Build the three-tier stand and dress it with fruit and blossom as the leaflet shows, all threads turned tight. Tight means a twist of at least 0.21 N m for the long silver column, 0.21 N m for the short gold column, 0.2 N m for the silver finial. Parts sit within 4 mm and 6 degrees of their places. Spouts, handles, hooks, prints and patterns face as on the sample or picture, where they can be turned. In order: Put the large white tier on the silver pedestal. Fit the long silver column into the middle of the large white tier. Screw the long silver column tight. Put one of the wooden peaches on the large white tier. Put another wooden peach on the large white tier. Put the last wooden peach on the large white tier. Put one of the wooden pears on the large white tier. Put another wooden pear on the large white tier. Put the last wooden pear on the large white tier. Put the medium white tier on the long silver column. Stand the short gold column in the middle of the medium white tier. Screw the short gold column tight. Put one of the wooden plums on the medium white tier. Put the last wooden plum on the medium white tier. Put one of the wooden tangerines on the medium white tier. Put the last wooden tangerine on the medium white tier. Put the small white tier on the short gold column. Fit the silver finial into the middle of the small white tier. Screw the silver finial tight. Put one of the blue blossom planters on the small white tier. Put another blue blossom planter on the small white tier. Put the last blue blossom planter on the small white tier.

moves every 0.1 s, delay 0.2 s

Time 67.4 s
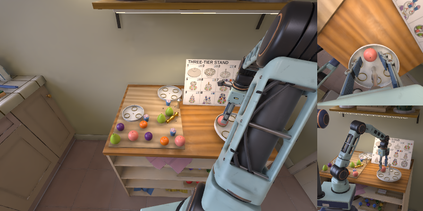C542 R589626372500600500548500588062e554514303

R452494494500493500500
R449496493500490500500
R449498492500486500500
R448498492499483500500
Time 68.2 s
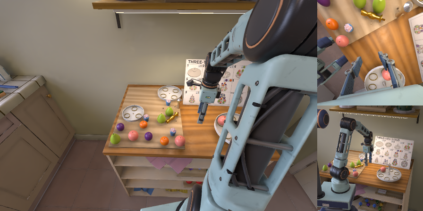C542 R551621367500600500521499598062e539506292

R448501493500482500500
R449501493500483501500
R449501492499483501500
R448501492499483501500
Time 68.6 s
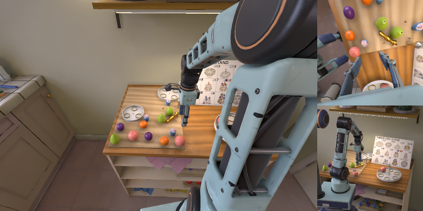C542 R531621364501600501498499600066e534505288

R447502492500482501500
R449503492500483501500
R449503492500483500500
R448503493500484500500
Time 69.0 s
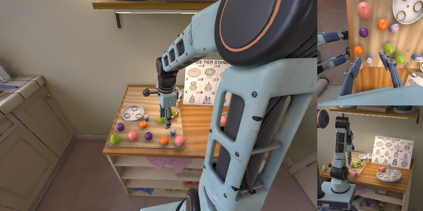C542 R508621361500600500472500596066e529505289

R449504492500488501500
R449505492500491501500
R457508494500495501500
R466511496500498501500
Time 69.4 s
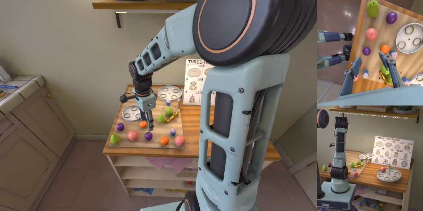C542 R483623357500600500448500585066e524507294

R480513497
R491511498
R498507499
hold
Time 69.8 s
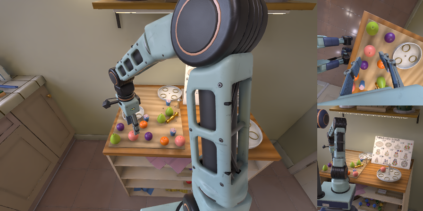C542 R469627355500600500444500583066e519510301

hold
hold
R500504500
R500510499
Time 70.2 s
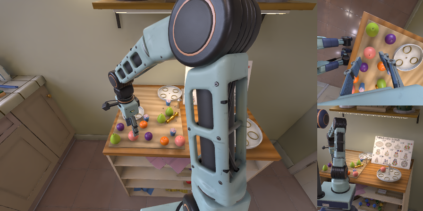C542 R468629354500600500444500583066e519511302

R501517499
R501522499
R500523499
R499520499
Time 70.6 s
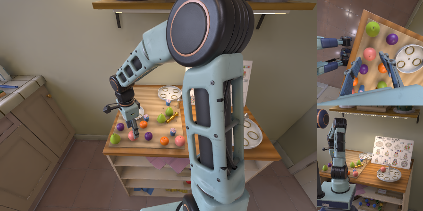C542 R468635354500600500444500583066e518512304

R500512500
R501506500
hold
hold
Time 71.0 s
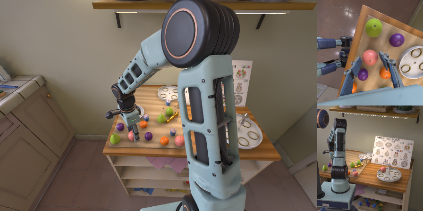C542 R468642354500600500444500583066e516514308

R500500500500500500478
hold
hold
hold
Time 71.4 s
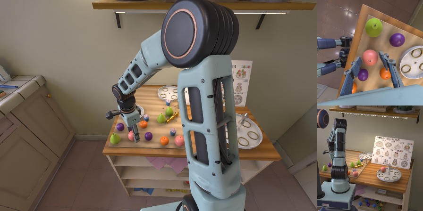C542 R468642354500600500444500583064e516515308

hold
hold
hold
R500499500500500500490
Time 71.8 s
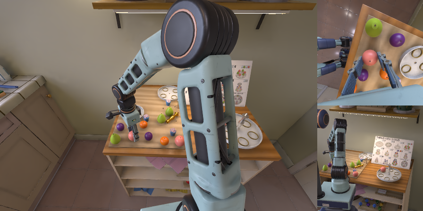C542 R468642354500600500444500583050e516515308

hold
hold
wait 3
R500497500
R500492500
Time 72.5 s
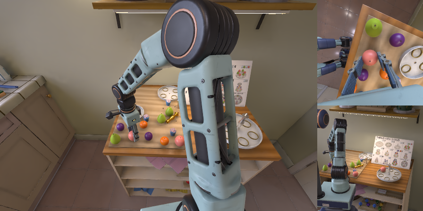C542 R468642354500600500444500583050e516514308

R500485500
R501480500
R507478500
R516479499
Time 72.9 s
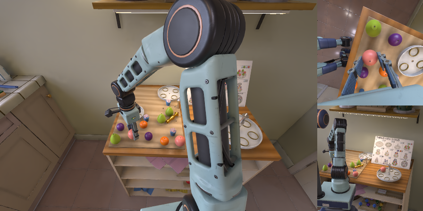C542 R468639354500600500444499583050e517513306

R529481498500503500500
R541483497499507500500
R549485496499513500500
R553488496499519500500
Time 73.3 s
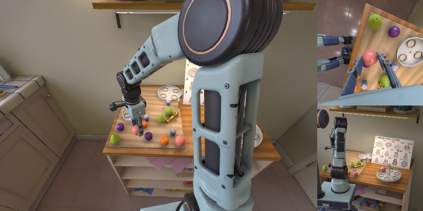C542 R477629353499600501446499584050e522509298

R552491495500525499500
R553492495500530499500
R552494495499532499500
R553495495499532499500
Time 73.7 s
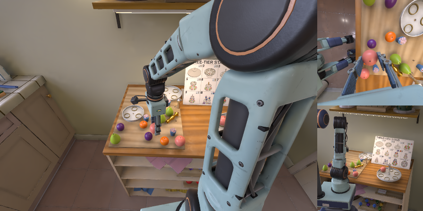C542 R497624352499600501470499595050e527504286

R553495496500532499500
R553495495500532499500
R553496495499532499500
R554497495499532499500
